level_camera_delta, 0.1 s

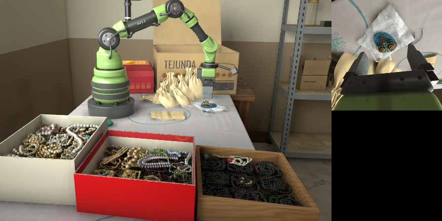R 175 320 1228, 0 100 0, -16 0 -99, 94. Camera 383, 0 31 95, 100 -1 0

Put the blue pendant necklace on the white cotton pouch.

R480448496500500500501
